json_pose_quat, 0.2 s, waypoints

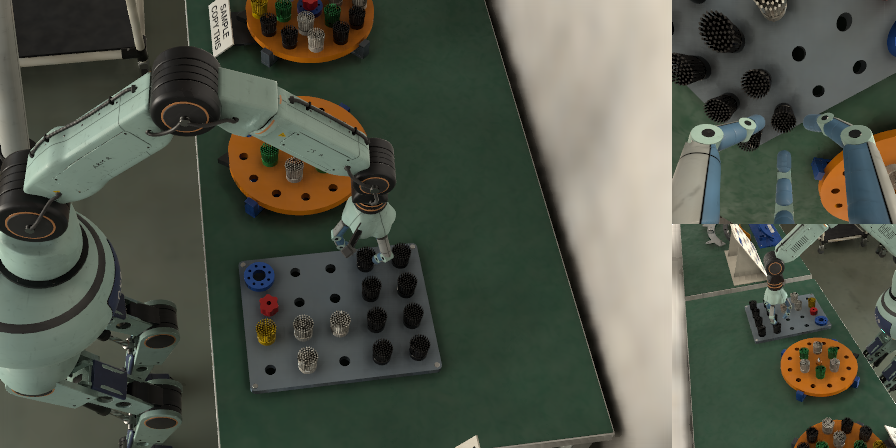R 530 -45 94, 1 0 -100, -46 89 0, 50, tips 0 -33 146, 29 17 147, -28 16 146. Base. Camera 310 -954 1649, 9 52 -85, 99 -13 3
{"arm": {"position": [0.530, -0.045, 0.094], "rotation": [0.005, -0.236, 0.972, 0.001], "gripper": 0.050, "thumb": [0.000, -0.033, 0.146], "index": [0.029, 0.017, 0.147], "middle": [-0.028, 0.016, 0.146]}, "base": [0.000, 0.000, 0.000]}

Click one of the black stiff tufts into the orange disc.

{"arm": {"position": [0.532, -0.044, 0.073], "gripper": 0.041, "thumb": [0.000, -0.029, 0.146], "index": [0.024, 0.014, 0.146], "middle": [-0.024, 0.014, 0.146]}}
